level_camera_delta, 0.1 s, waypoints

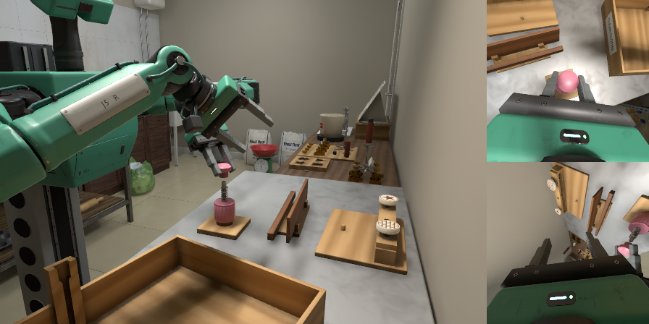R 21 124 667, 73 59 35, -67 71 20, 70. L -49 241 809, 44 78 -45, -72 0 -69, 38. Base. Camera 1206, 0 26 96, 100 0 0

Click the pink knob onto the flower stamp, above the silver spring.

R500500500498500500500 L501514499500500500489 B499501500
